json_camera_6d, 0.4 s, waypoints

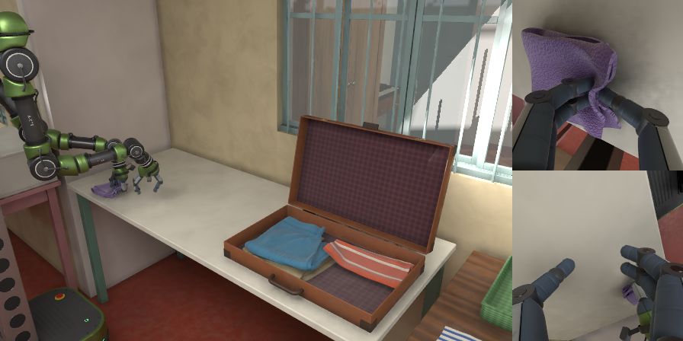R -493 86 1940, -21 80 56, -93 1 -37, 55, tips 0 -37 145, 12 36 147, -12 36 146. L -679 95 2106, -31 73 61, 69 61 -38, 5, tips 0 10 142, 12 -12 145, -12 -12 145. Base. Camera 1699, -2 -92 -39
{"right": {"position": [-0.493, 0.086, 1.940], "rotation": [0.307, 0.595, -0.743, -0.928, 0.015, -0.371], "gripper": 0.055, "thumb": [0.000, -0.037, 0.145], "index": [0.012, 0.036, 0.147], "middle": [-0.012, 0.036, 0.146]}, "left": {"position": [-0.679, 0.095, 2.106], "rotation": [0.652, -0.307, 0.694, 0.692, 0.613, -0.380], "gripper": 0.005, "thumb": [0.000, 0.010, 0.142], "index": [0.012, -0.012, 0.145], "middle": [-0.012, -0.012, 0.145]}, "base": [0.000, 0.000, 0.000]}

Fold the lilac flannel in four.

{"right": {"position": [-0.493, 0.087, 1.940], "rotation": [0.307, 0.595, -0.743, -0.928, 0.014, -0.372], "gripper": 0.056, "thumb": [0.000, -0.037, 0.145], "index": [0.012, 0.035, 0.146], "middle": [-0.012, 0.035, 0.146]}, "left": {"position": [-0.681, 0.094, 2.108], "rotation": [0.652, -0.308, 0.692, 0.673, 0.655, -0.343], "gripper": 0.000, "thumb": [0.000, -0.014, 0.127], "index": [0.012, 0.009, 0.135], "middle": [-0.012, 0.010, 0.135]}, "base": [0.000, 0.000, 0.000]}
